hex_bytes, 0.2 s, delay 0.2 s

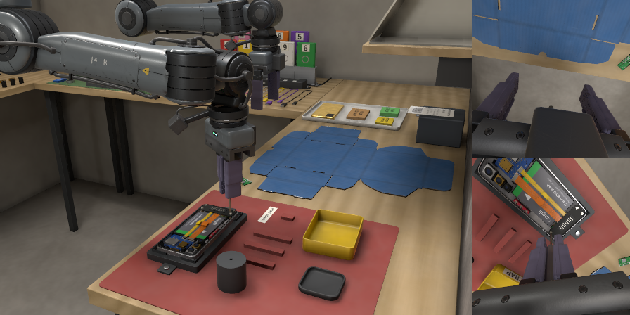R -19 350 724, 0 100 0, -47 0 88, 12. L 66 286 1101, 0 100 0, -45 0 -89, 94. Base. Camera 426, -1 37 93, 100 2 0

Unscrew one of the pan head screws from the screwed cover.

8077FC7FD7FB802D46FF8800800800800800800000800800800
